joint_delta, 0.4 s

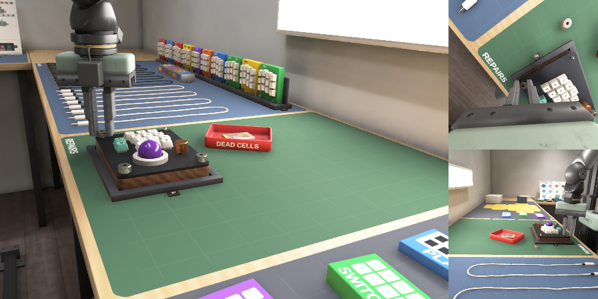R joints 29 31 -25 118 22 35 137, 332 -340 44, 0 0 -100, -42 -91 0, 15. Torso joints 482. Base. Camera -315 -247 235, 84 -42 -34, -43 -90 3

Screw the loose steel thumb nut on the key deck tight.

R523496528500475496406515 B500500500
